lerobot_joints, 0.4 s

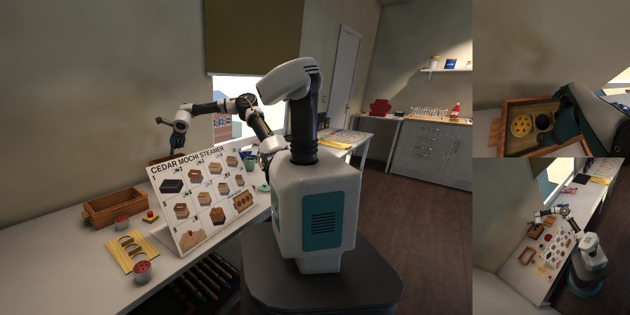R joints -11 122 75 -89 57 -94, 506 -597 1039, 27 5 -96, 17 -99 0, 52, tips 15 1 124, 15 93 125, 6 44 74, -10 41 66, -21 39 59. Torso joints 248. Base. Camera 238 485 1399, -6 -94 -34, -100 6 1
{"j1.pos": -10.6, "j2.pos": 122.0, "j3.pos": 74.8, "j4.pos": -89.2, "j5.pos": 56.6, "j6.pos": -94.4, "grip.pos": 55, "thumb_x.pos": 15.1, "thumb_y.pos": 0.8, "thumb_z.pos": 124.4, "index_x.pos": 14.5, "index_y.pos": 92.6, "index_z.pos": 125.2, "middle_x.pos": 6.2, "middle_y.pos": 43.7, "middle_z.pos": 74.0, "ring_x.pos": -9.7, "ring_y.pos": 40.6, "ring_z.pos": 65.7, "little_x.pos": -21.2, "little_y.pos": 39.3, "little_z.pos": 59.3, "t1.pos": 247.7, "forward.pos": 0.0, "left.pos": 0.0, "turn_left.pos": 0.0}

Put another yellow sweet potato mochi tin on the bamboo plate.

{"j1.pos": -10.7, "j2.pos": 122.1, "j3.pos": 74.9, "j4.pos": -89.1, "j5.pos": 56.6, "j6.pos": -94.3, "grip.pos": 54, "thumb_x.pos": 14.8, "thumb_y.pos": 1.0, "thumb_z.pos": 124.1, "index_x.pos": 14.5, "index_y.pos": 92.8, "index_z.pos": 125.2, "middle_x.pos": 6.2, "middle_y.pos": 43.7, "middle_z.pos": 74.1, "ring_x.pos": -9.7, "ring_y.pos": 40.6, "ring_z.pos": 65.8, "little_x.pos": -20.9, "little_y.pos": 39.2, "little_z.pos": 59.3, "t1.pos": 247.8, "forward.pos": -25.5, "left.pos": -8.9, "turn_left.pos": -10.6}
